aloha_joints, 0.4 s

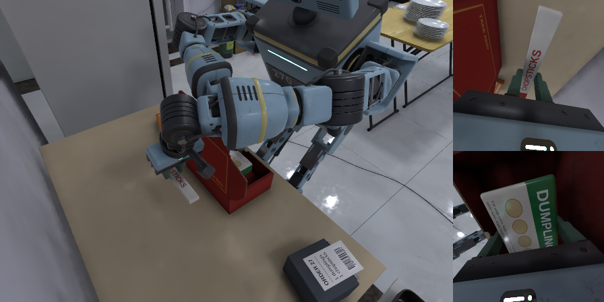R joints 131 -1 -106 82 -77 76 -9, 478 76 74, -1 0 -100, 100 -1 -1, 99. L joints 139 15 -116 49 134 -77 115, 672 113 188, 0 -33 -94, 100 -3 1, 25. Torso joints 351. Base. Camera 851 527 684, -46 -55 -70, -79 62 3
[2.425, 0.254, -2.022, 0.851, 2.342, -1.348, 2.012, 0.23, 2.285, -0.024, -1.844, 1.436, -1.351, 1.326, -0.151, 0.90, 0.351, 0.000, 0.000, 0.000]

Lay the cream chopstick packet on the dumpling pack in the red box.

[2.425, 0.255, -2.022, 0.852, 2.342, -1.348, 2.013, 0.21, 2.205, -0.040, -1.897, 1.418, -1.417, 1.261, -0.141, 0.88, 0.351, 0.000, 0.000, 0.000]
